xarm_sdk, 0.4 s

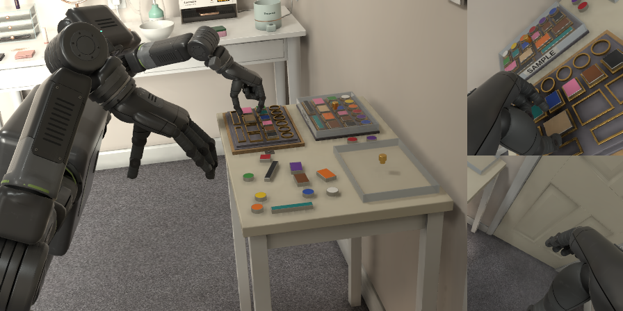R 368 -328 264, 0 0 -100, 100 0 0, 96, tips 15 -12 123, 21 106 124, 4 106 125, -13 107 122, -28 104 102. L 510 410 53, 2 -1 -100, -100 -8 -2, 23, tips 15 -19 125, 15 -70 126, 7 -44 65, -10 -43 57, -22 -42 51. Base. Camera 478 -1168 684, -1 90 -44, 100 -2 -8
right.set_servo_cartesian([367.9, -327.9, 263.5, -179.9, -0.1, 90.0])
right.set_gripper_position(850)
right.move_thumb(14.9, -12.0, 123.1)
right.move_index(21.1, 105.6, 124.2)
right.move_middle(3.9, 106.3, 125.3)
right.move_ring(-12.5, 106.7, 121.6)
right.move_little(-28.2, 104.3, 102.2)
left.set_servo_cartesian([510.0, 409.7, 52.9, -178.9, -0.4, -85.5])
left.set_gripper_position(203)
left.move_thumb(14.9, -18.9, 124.6)
left.move_index(14.9, -69.5, 125.5)
left.move_middle(6.7, -44.0, 65.0)
left.move_ring(-10.0, -42.6, 56.7)
left.move_little(-22.1, -41.5, 51.2)
base.move(0.0, 0.0, 0.0)

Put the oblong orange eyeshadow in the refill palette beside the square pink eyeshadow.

right.set_servo_cartesian([368.7, -328.3, 263.0, -179.9, -0.1, 90.0])
left.set_servo_cartesian([551.4, 324.8, 58.1, -178.9, 0.0, -80.9])
left.set_gripper_position(169)
left.move_thumb(14.8, -22.8, 124.6)
left.move_index(14.9, -70.1, 125.5)
left.move_middle(6.1, -43.2, 72.9)
left.move_ring(-10.0, -40.7, 65.0)
left.move_little(-20.9, -39.0, 58.2)
base.move(0.0, 0.2, 0.0)
